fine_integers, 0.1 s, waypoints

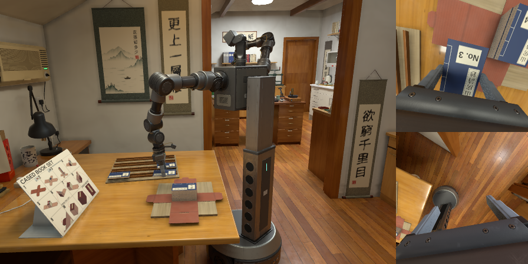R 416 -451 579, 0 0 -100, 0 -100 0, 110. L 114 615 113, -11 -13 -99, -76 65 0, 84. Base. Camera -1046 1444 706, 70 -67 -25, -69 -72 -2
41580,-45137,57874,31411,-8,-10,11000,11433,61487,11297,12563,-27077,1029,8434,0,0,0

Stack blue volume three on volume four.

41649,-45176,57789,31413,-8,-10,11000,1009,61548,11477,12304,-27172,993,8134,64,3,1
